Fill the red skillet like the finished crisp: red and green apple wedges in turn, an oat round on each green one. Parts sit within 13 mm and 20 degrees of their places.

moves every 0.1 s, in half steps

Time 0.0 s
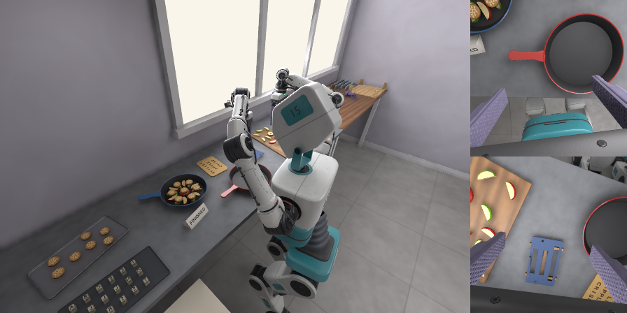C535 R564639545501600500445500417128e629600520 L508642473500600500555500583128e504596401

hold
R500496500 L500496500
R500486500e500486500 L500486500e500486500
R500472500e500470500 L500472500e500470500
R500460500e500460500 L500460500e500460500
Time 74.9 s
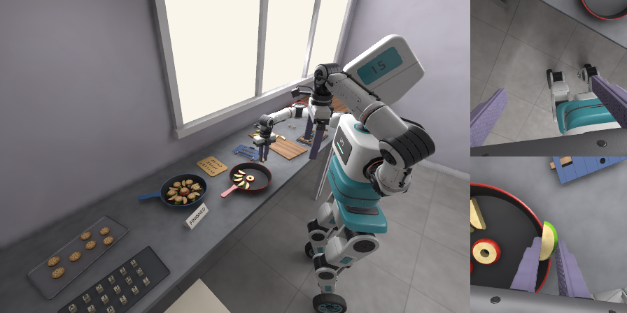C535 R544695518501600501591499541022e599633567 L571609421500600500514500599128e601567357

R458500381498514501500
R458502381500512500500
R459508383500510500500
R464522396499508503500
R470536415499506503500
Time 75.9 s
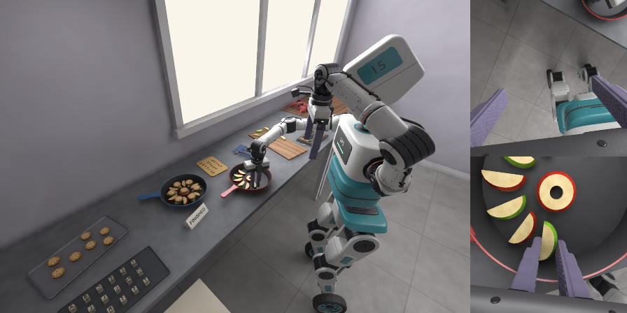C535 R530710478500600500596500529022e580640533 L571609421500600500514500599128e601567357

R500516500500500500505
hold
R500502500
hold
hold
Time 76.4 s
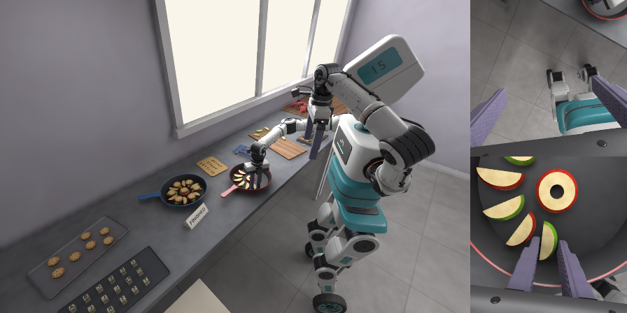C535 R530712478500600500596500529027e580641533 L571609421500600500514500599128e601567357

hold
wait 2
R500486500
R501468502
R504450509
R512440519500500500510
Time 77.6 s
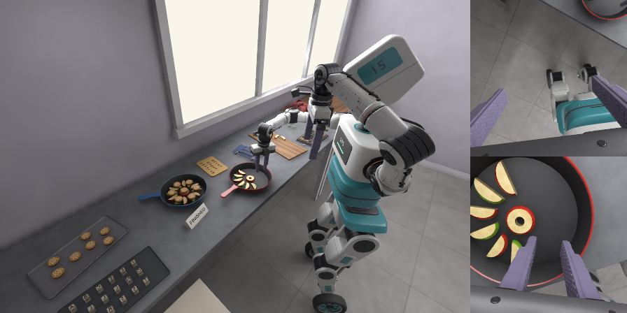C535 R540695499499600500596501529037e589634556 L571609421500600500514500599128e601567357

R561500611501498497500
R559500612501498497500
R559502612e591488575
R559502612499498498500
R559500612500496500500
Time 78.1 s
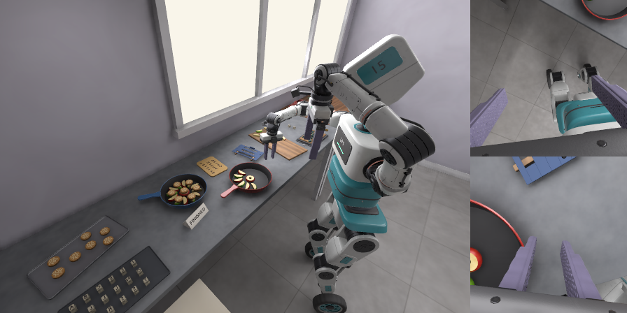C535 R557695531500600500595500531037e614633579 L571609421500600500514500599128e601567357

R558502610502496499500
R558500610
R558500610501498497500
R557500613
R557500613500498500500
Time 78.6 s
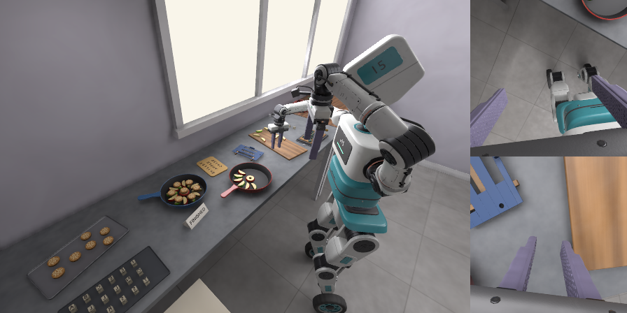C535 R573695562500600500594500533037e642629589 L571609421500600500514500599128e601567357

R559502612
R556500611502498499500
R556500611502498499500
R558502610502498499500
R557502608502498499500
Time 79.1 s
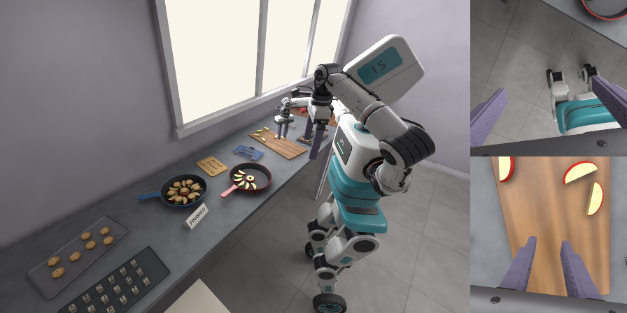C535 R588695594500600500594500535037e663625589 L571609421500600500514500599128e601567357

R551504598
R541508580
R528514553
R515514531
R506508515
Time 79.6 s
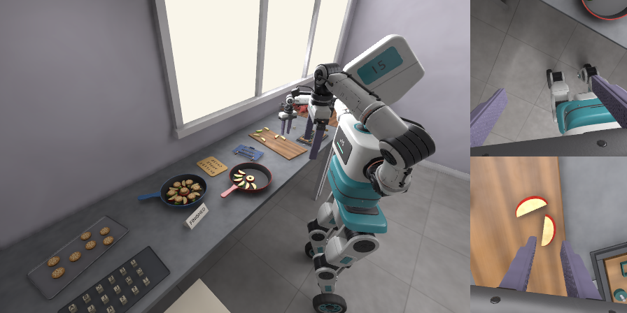C535 R598698613500600500593500536037e668623588 L571609421500600500514500599128e601567357

hold
hold
hold
R497512499500498500500
R497524499
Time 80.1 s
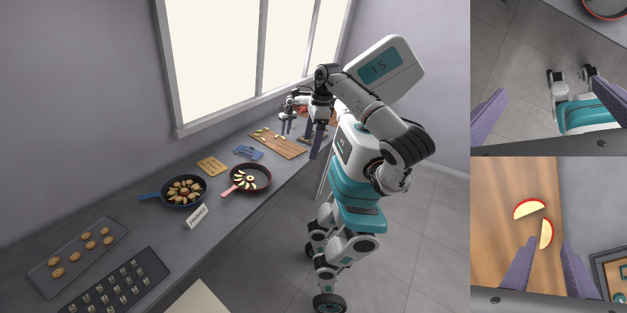C535 R598700613501600500593499536037e668623588 L571609421500600500514500599128e601567357

R499534498
R499538498
R500534500
R500528500
R500518500
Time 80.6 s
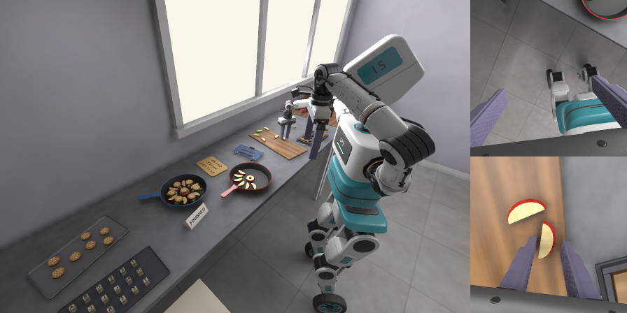C535 R598709613501600500593499536037e666624588 L571609421500600500514500599128e601567357

R500510500
R500506500
hold
hold
R500500500500500500482
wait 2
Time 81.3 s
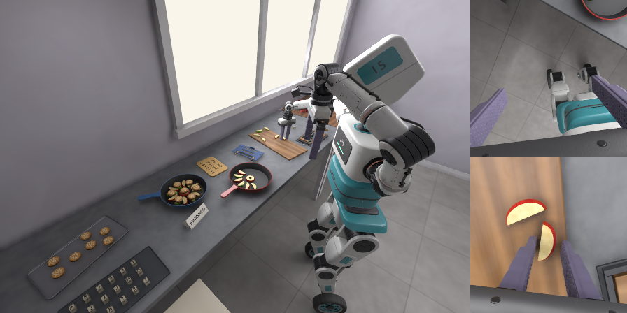C535 R598710613501600500593499536037e666624588 L571609421500600500514500599128e601567357

hold
hold
hold
R500498500
R500494500
R500486500
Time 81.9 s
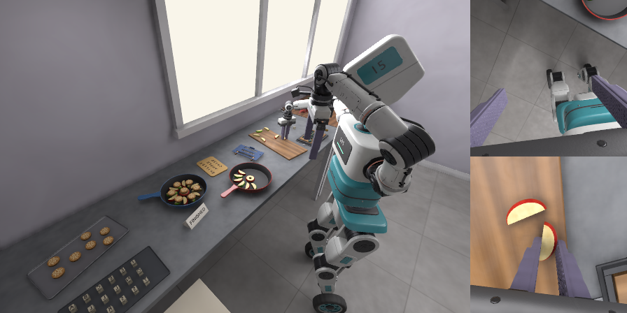C535 R598709613501600500593499536022e666624588 L571609421500600500514500599128e601567357

R500474500e509502501
R500464500e509504501
R500462500
R500466500
R500480500
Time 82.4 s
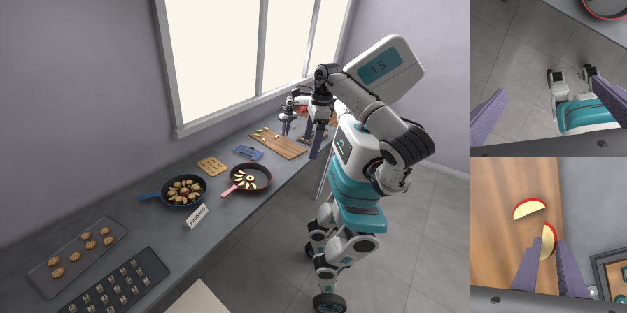C535 R598700613500600500593499536022e668624588 L571609421500600500514500599128e601567357

hold
hold
hold
hold
R496490491
R489480479500498500500
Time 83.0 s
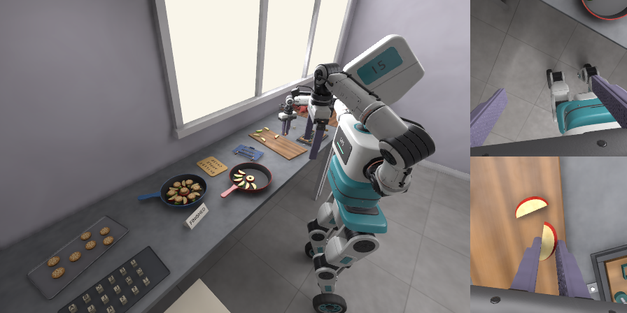C535 R598698612500600500593500536022e668624588 L571609421500600500514500599128e601567357

R476478452500496500500
R463484424500494500500
R454492402500492500500
R448496389500492500500
R446498384500490500500
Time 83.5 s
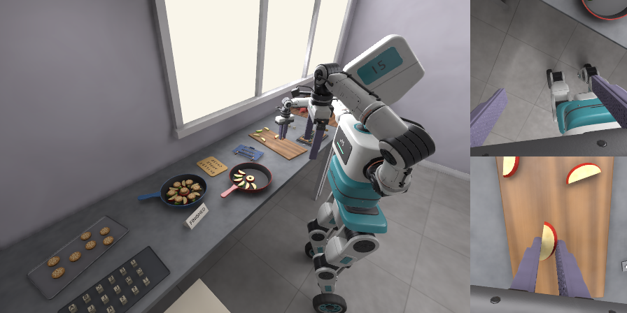C535 R586695587500600501590499543022e662625589 L571609421500600500514500599128e601567357

R445500382497488499500
R445500382497488499500
R444500383498486501500e416510500
R444500383498486501500e407510490
R445498382498486501500
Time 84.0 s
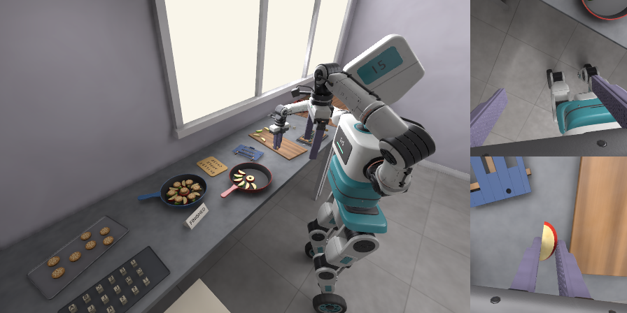C535 R571695554501600500584499554022e640629588 L571609421500600500514500599128e601567357

R447502381500486500500
R444500383500486500500
R444500384498484501500
R444500384498486501500e397508443
R444500383498488501500e399502433
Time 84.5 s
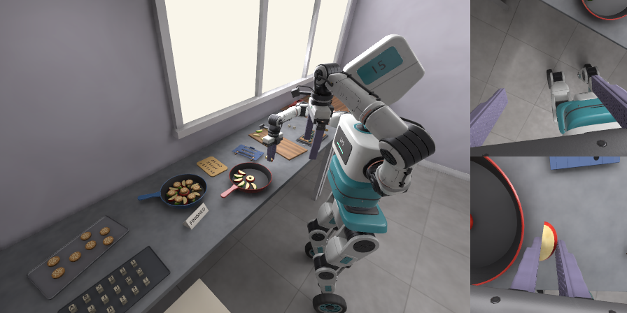C535 R556695521501600501576499565022e610634576 L571609421500600500514500599128e601567357

R444500383498488501500
R445502382501488502500
R447506386501490502500
R451518397498492501500
R458534413
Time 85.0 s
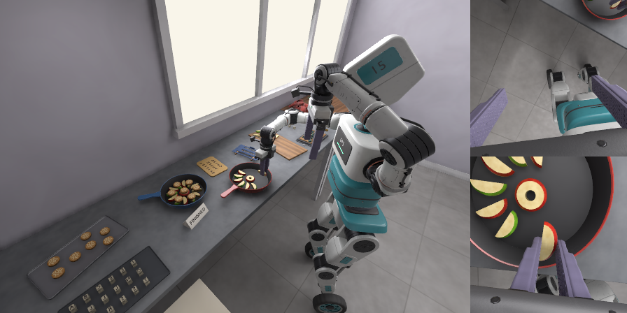C535 R542698490502600501570498572022e587635551 L571609421500600500514500599128e601567357

R472550442499496503500
R483556470
R494550490
R497536497
R500524500
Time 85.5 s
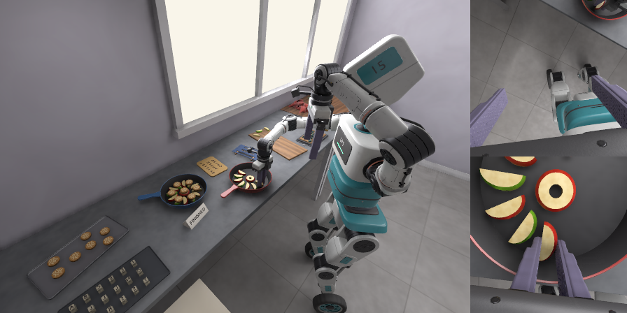C535 R538710483501600501569499573022e583641542 L571609421500600500514500599128e601567357

R500516500498500501505
hold
hold
R500500500
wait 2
R500484500
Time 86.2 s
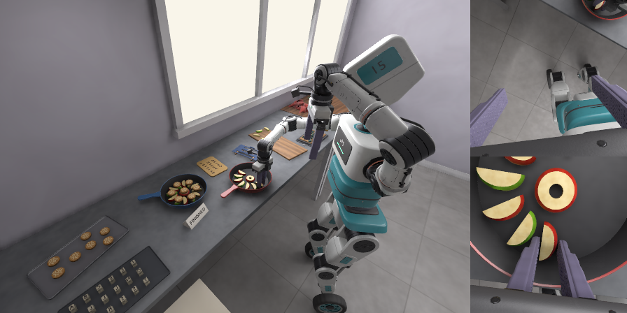C535 R539712483500600500569500573027e584642543 L571609421500600500514500599128e601567357

R501468502
R505448511
R510438524502500499510
R520442550502502499500
R532456578
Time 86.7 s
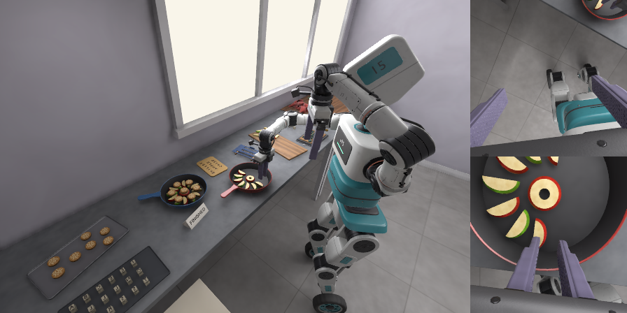C535 R541699489500600501569499572027e585636549 L571609421500600500514500599128e601567357

R540476603500502500500
R547490615500504500500
R548498619499504498500
R548500619499504498500
R549502620501504497500
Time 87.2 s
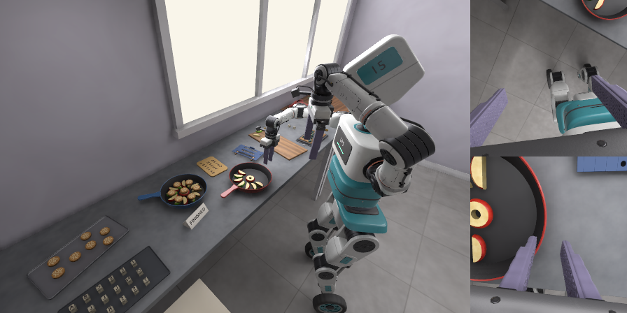C535 R553695521500600500571501570037e606634573 L571609421500600500514500599128e601567357

R549502620501506497500e592484557
R546500619502506499500
R546500619500506500500
R549500620500506500500
R549500620502506499500
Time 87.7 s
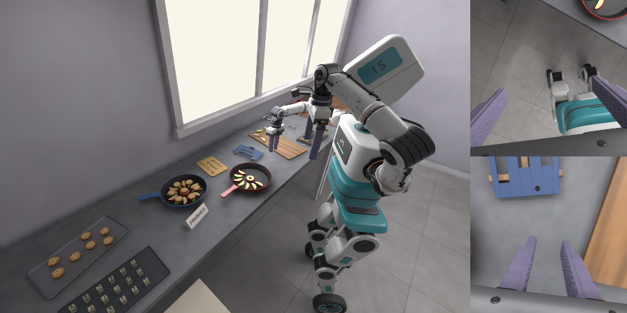C535 R566695555500600500575501566037e634630587 L571609421500600500514500599128e601567357

R547500621502508499500
R547500621502508499500
R548500619502506499500
R546500619500506500500
R547500621500506500500
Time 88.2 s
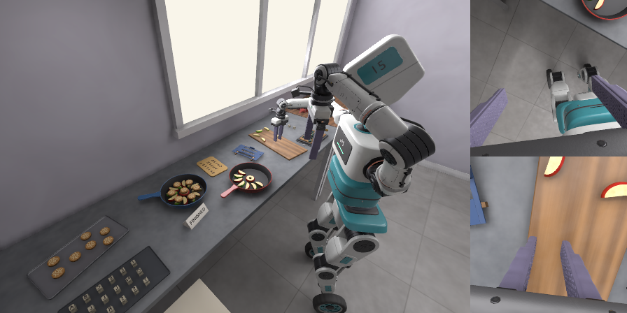C535 R579695588500600500579500561037e654627590 L571609421500600500514500599128e601567357

R549502620502506499500
R546502619502506499500
R547500621502504499500
R547500621502502499500
R546500617502504499500
